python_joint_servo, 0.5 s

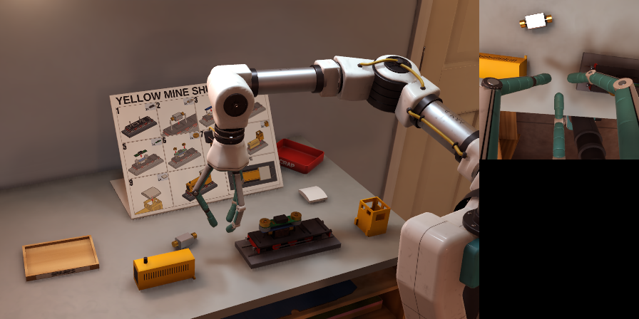R joints 111 4 -96 76 -75 89 13, 514 154 106, 0 0 -100, -52 -85 0, 28, tips 0 -20 199, 18 11 198, -18 10 199. Torso joints 264. Camera -419 768 878, 72 -50 -48, -54 -84 5
arm.servo_j([1.943, 0.063, -1.673, 1.324, -1.305, 1.549, 0.225])
arm.gripper.move(0.028)
arm.move_thumb(0.000, -0.020, 0.199)
arm.move_index(0.018, 0.011, 0.198)
arm.move_middle(-0.018, 0.010, 0.199)
torso.move(0.264)

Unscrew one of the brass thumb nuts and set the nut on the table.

arm.servo_j([2.054, 0.269, -1.765, 1.545, -1.215, 1.495, 1.430])
arm.gripper.move(0.030)
arm.move_thumb(0.000, -0.022, 0.199)
arm.move_index(0.018, 0.011, 0.200)
arm.move_middle(-0.019, 0.011, 0.200)
torso.move(0.263)
